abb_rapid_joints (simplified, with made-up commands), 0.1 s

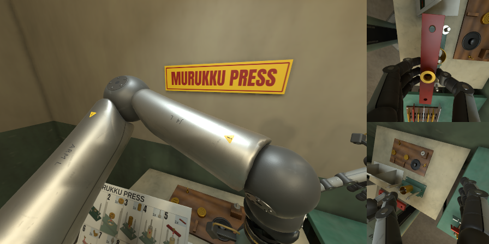R joints 151 53 -125 103 -71 45 -149, 515 -254 1145, 15 38 -91, 42 -86 -29, 126, tips 0 -75 145, 23 74 147, 0 74 147, -23 74 147. L joints 128 7 -93 122 -69 32 30, 324 -42 1008, 0 0 -100, 100 0 0, 25, tips 0 22 144, 23 -21 147, 0 -21 146, -23 -21 146. Torso joints 646. Base. Head 22 19. Camera 141 33 1416, 88 36 -32, 38 -93 0
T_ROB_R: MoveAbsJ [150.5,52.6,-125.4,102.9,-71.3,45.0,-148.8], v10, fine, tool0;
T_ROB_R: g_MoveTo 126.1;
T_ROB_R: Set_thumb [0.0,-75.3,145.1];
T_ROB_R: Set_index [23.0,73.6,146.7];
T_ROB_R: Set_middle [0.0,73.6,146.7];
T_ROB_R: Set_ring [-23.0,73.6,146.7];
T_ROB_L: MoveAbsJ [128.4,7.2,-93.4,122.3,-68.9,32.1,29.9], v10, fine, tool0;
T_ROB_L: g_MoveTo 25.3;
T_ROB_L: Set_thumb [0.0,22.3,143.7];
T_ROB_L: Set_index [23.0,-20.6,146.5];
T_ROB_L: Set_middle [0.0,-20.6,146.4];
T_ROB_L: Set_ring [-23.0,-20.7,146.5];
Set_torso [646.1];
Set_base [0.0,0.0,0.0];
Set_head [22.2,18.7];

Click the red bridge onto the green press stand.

T_ROB_L: MoveAbsJ [128.4,7.5,-94.0,121.3,-69.3,32.3,28.8], v40, fine, tool0;
T_ROB_L: g_MoveTo 10.7;
T_ROB_L: Set_thumb [0.0,-14.6,122.7];
T_ROB_L: Set_index [23.0,0.8,138.3];
T_ROB_L: Set_middle [0.0,0.8,138.1];
T_ROB_L: Set_ring [-23.0,1.5,138.2];
